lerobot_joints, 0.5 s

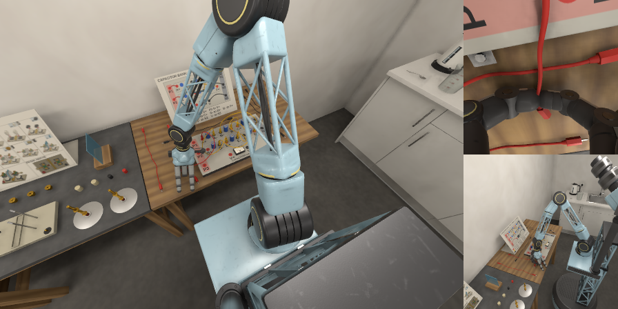R joints 12 36 36 132 -27 18 -124, 499 211 5, -3 21 -98, -98 20 7, 0, tips 0 -12 156, 30 116 165, 0 5 158, -30 112 168. Torso joints 509. Base. Camera 5 173 789, 51 -24 -83, -43 -90 0
{"j1.pos": 12.5, "j2.pos": 35.6, "j3.pos": 36.1, "j4.pos": 131.8, "j5.pos": -27.1, "j6.pos": 17.7, "j7.pos": -124.5, "grip.pos": 0, "thumb_x.pos": 0.0, "thumb_y.pos": -12.1, "thumb_z.pos": 155.7, "index_x.pos": 30.3, "index_y.pos": 115.7, "index_z.pos": 164.7, "middle_x.pos": 0.0, "middle_y.pos": 5.1, "middle_z.pos": 158.2, "ring_x.pos": -30.3, "ring_y.pos": 111.8, "ring_z.pos": 167.7, "t1.pos": 509.5, "forward.pos": 0.0, "left.pos": 0.0, "turn_left.pos": 0.0}

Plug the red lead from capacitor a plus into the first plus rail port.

{"j1.pos": 19.9, "j2.pos": 30.6, "j3.pos": 44.5, "j4.pos": 132.0, "j5.pos": -22.9, "j6.pos": 23.8, "j7.pos": -127.4, "grip.pos": 0, "thumb_x.pos": 0.0, "thumb_y.pos": -1.3, "thumb_z.pos": 150.5, "index_x.pos": 30.3, "index_y.pos": 107.7, "index_z.pos": 169.7, "middle_x.pos": 0.0, "middle_y.pos": -11.6, "middle_z.pos": 147.9, "ring_x.pos": -30.3, "ring_y.pos": 107.8, "ring_z.pos": 169.7, "t1.pos": 509.6, "forward.pos": 0.0, "left.pos": 0.0, "turn_left.pos": 0.0}
